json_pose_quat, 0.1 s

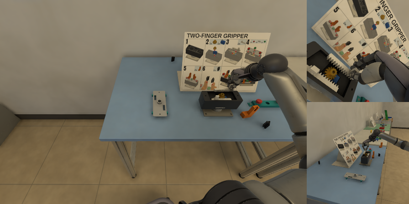R 426 -510 132, 2 -1 -100, 91 -41 2, 3, tips 13 32 104, 21 47 106, 6 48 105, -9 36 48. Base. Head -20 49. Camera 123 -30 538, 62 -22 -75, -34 -94 0
{"arm": {"position": [0.426, -0.510, 0.132], "rotation": [0.008, 0.838, 0.545, 0.007], "gripper": 0.003, "thumb": [0.013, 0.032, 0.104], "index": [0.021, 0.047, 0.106], "middle": [0.006, 0.048, 0.105], "ring": [-0.009, 0.036, 0.048]}, "base": [0.000, 0.000, 0.000], "head": [-0.350, 0.850]}

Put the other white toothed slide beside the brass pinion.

{"arm": {"position": [0.426, -0.513, 0.127], "rotation": [0.010, 0.842, 0.539, 0.004], "gripper": 0.000, "thumb": [0.016, 0.048, 0.097], "index": [0.018, 0.038, 0.102], "middle": [0.005, 0.040, 0.101]}}
